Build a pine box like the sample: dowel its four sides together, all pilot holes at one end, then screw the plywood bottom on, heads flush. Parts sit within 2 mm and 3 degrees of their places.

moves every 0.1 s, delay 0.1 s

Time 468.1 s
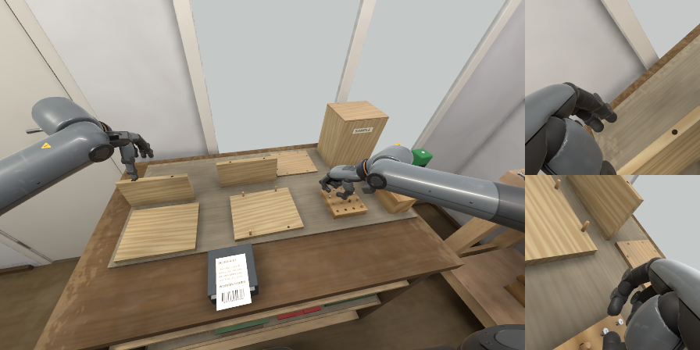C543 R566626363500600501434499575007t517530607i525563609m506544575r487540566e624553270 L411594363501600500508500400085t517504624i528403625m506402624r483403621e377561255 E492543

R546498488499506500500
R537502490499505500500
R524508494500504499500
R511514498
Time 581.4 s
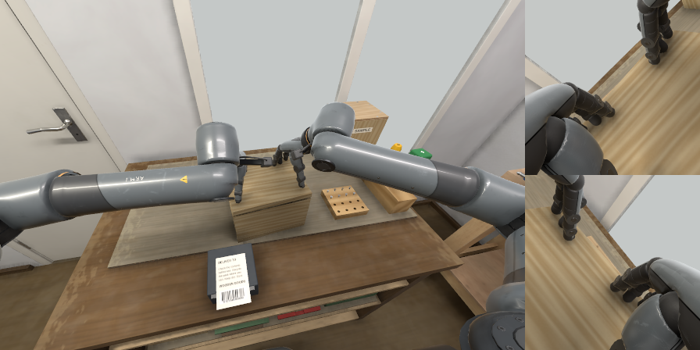C543 R522598361502600499448502585096t517487621i529606623m506605624r482607621e610565295 L486599349499600500502500400096t518512622i529394623m506393625r482393621e400556290 E492543

R502520500498500500500 Lm500498499
R501519500502500503500m500502502 L499502504
R502518499505500505500e511503485 L499501504
R502517499505500505500m500503502 Lm500499499
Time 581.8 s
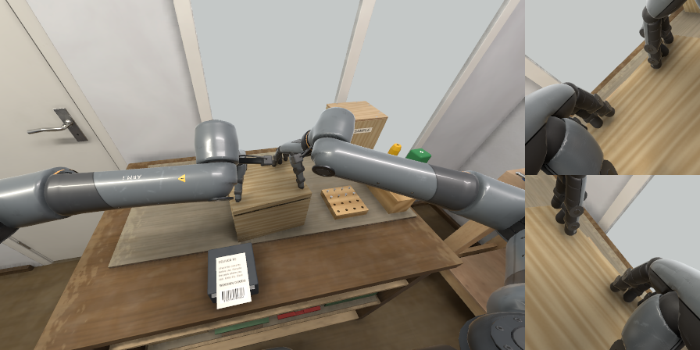C543 R522599361500600504448497585096t517486621i529606623m506606624r482607621e612566293 L486597349500600500502500400096t518513622i529394623m506394625r482393621e400555291 E492543

R502516498504499503500
R503516498502500502500t501505502m500499500
Rt502506502
Rt503506502 L502501502
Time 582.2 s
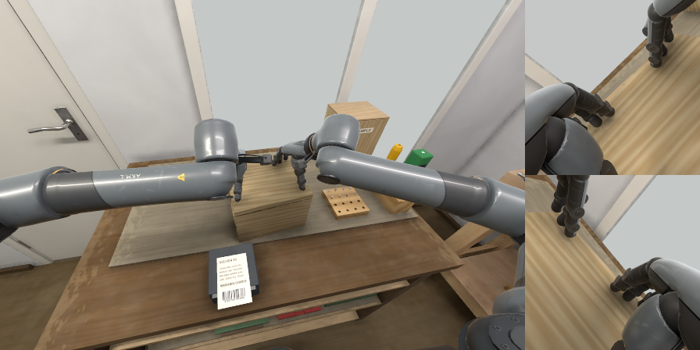C543 R522599361497600508448492585096t515484620i529606623m506609625r482607621e614565291 L486597349500600500502500400096t518513622i529394623m506393624r482393621e401555290 E492543

Rt503507502
hold
R503516500t504508503
hold
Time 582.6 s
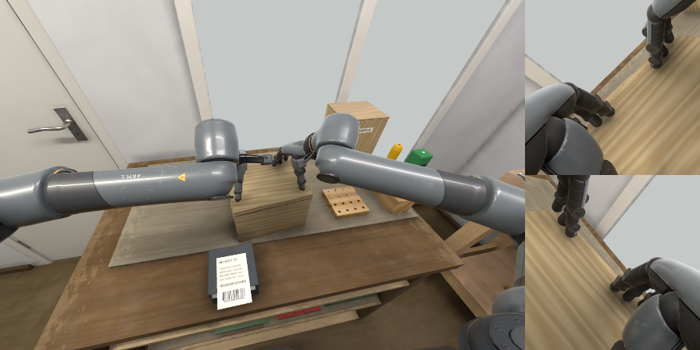C543 R522599361497600506448493585096t515485621i529606623m506607625r482607621e614565291 L486597349500600500502500400096t518513622i529394623m506393624r482393621e401555291 E492543

Rt504507502 L501501503
Rt504508502 L502502504
R503516500
Rt505509503
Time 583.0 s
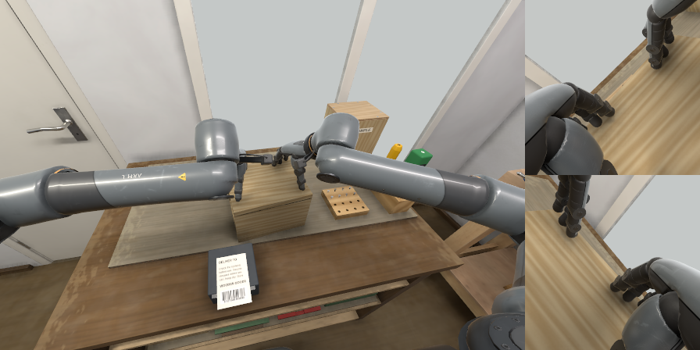C543 R522599361497600506448493585096t516485621i529606623m506607625r482607621e614565291 L486597349500600500502500400096t518513622i529394623m506393624r482393621e401555291 E492543

Rt505509502
Rt504508502
Rt504507501 L499501502
R501516501t504506501
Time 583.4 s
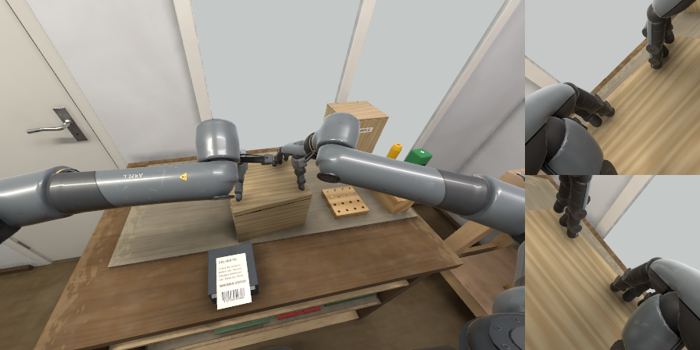C543 R522599361498600506448494585096t517487621i529606623m506607625r482607621e614564291 L486597349500600500502500400096t518513622i529394623m506393624r482393621e401555291 E492543

Rt504505501
hold
Rt504505501
hold
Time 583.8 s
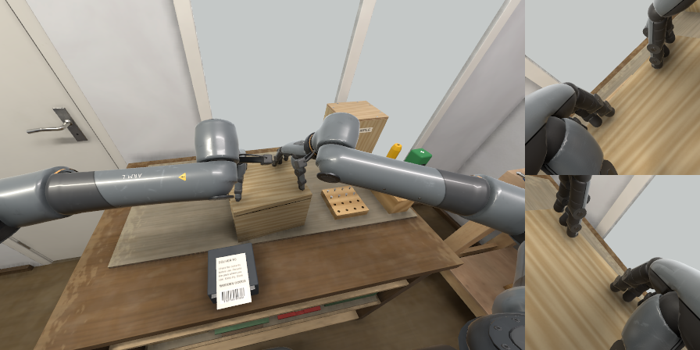C543 R522599361497600506448493585096t517486621i529606623m506607625r482607621e614564291 L486597349500600500502500400096t518513622i529394623m506393624r482393621e401555291 E492543

hold
R501507501499501500500 L500513502504500500500
R500499502495501497500 L501524501507500500500
R499497502496501498500t502502501m500499500 L500522500507500500500
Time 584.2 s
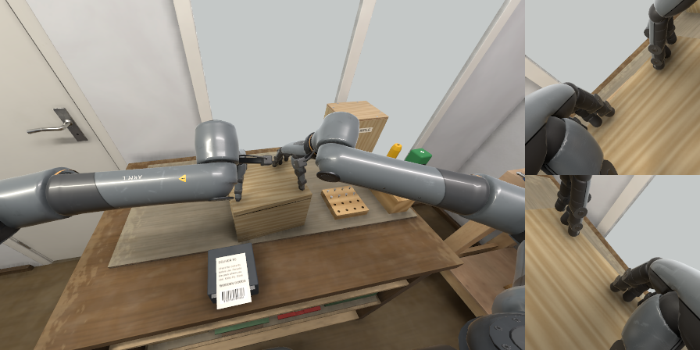C543 R522599360499600504448496585096t518489621i529606623m506608625r482607621e613564292 L486599350500600502502502400096t518513622i529394623m506393624r482393621e400556290 E492543

R500499501t498498500 L499520498
Rt497496500 L499521498498500501500t501495502
L499520499492500501500
L499519500489500500500t501495502
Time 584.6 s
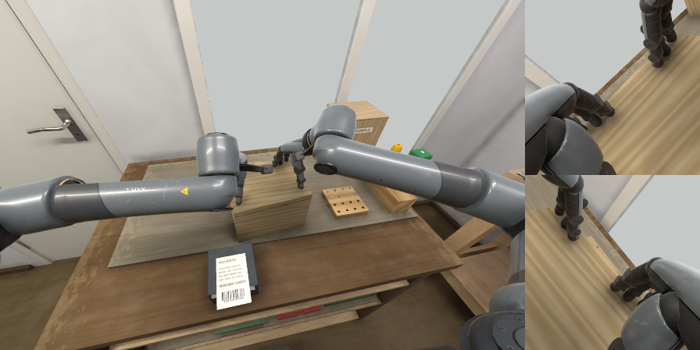C543 R522598360501600500448500586096t519489622i529606623m506607625r482607621e612564293 L486601350500600505502505400096t516516621i529394623m506392624r482393621e400558290 E492543

Rt499500500 L499519502487500500500t502496501m500503502
L499520502488500500500m500505503
R500504505 L499518501491500500500t500501500m500506505e501499501
R500511505497500498500 L499508499497501500500i500501500m500506505
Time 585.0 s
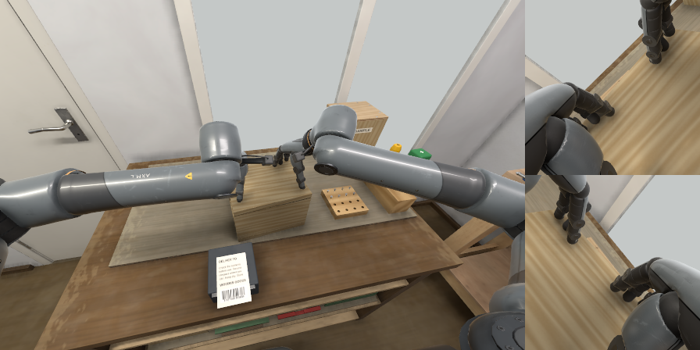C543 R522598360500600501448500586096t517487622i529606623m506607625r482607621e612564294 L486600351500600497503497400096t518510623i529393623m506390621r482393621e402557292 E492543

R499518504494500496500 L499498498502501500500t499503499m500507505
R499519503493500496500 L499497499501500499500m500508504
R501522501493500497500 L499498501499500499500m500503501
R502522500497500500500m500504502 L500501503m500498498
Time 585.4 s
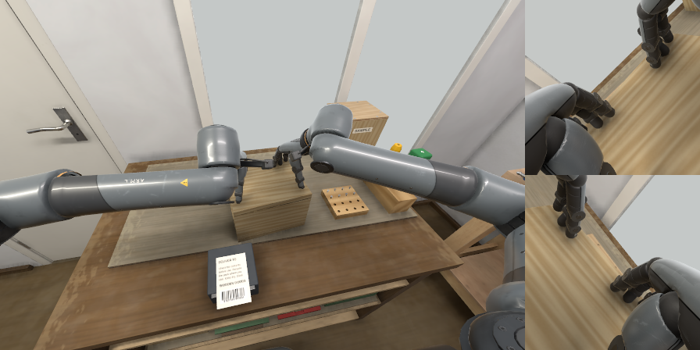C543 R522599361503600499448503586096t517487622i529606623m506604623r482607621e610564295 L486599349500600501502501400096t517513622i529394623m506396627r482393621e401556291 E492543

R502521500501500503500
R502520500504500504500m500504503 Lm500497498
R502519499505500504500m500505502 L499501503
Rm500501500
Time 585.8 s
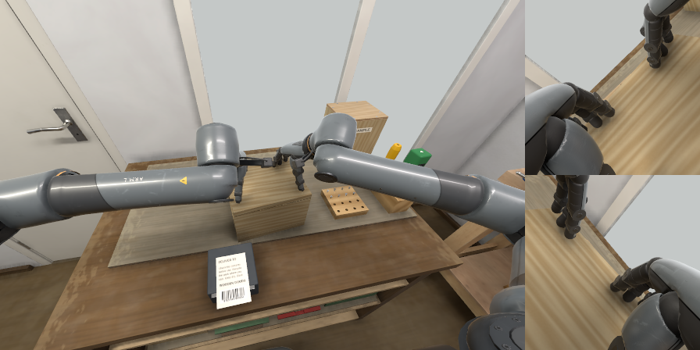C543 R522600361498600506448494585096t517484621i529606623m506608625r482607621e613565292 L486599349500600500502500400096t517513622i529394623m506394625r482393621e401556291 E492543

R502502502498500499500t502508503i500499500m500497499r500498500 L502501502
R502501504t503509503 L504502502
Rt503507503r500499500
Rt501504501m500499500
